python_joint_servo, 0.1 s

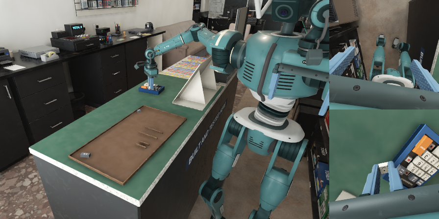R joints 78 128 -107 85 -79 65 -24, 50 -695 916, 0 1 -100, -38 -92 -1, 17. L joints 127 45 -93 120 125 -97 77, 320 148 1202, 0 0 -100, 0 -100 0, 110. Torso joints 445. Base. Camera 911 250 1440, -64 -61 -48, -70 72 2
right.servo_j([1.364, 2.234, -1.870, 1.484, -1.382, 1.129, -0.424])
right.gripper.move(0.017)
left.servo_j([2.223, 0.781, -1.614, 2.094, 2.182, -1.694, 1.341])
left.gripper.move(0.110)
torso.move(0.445)
base.move(0.000, 0.000, 0.000)

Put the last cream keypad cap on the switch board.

right.servo_j([1.390, 2.143, -1.907, 1.212, -1.292, 1.156, -0.162])
right.gripper.move(0.008)
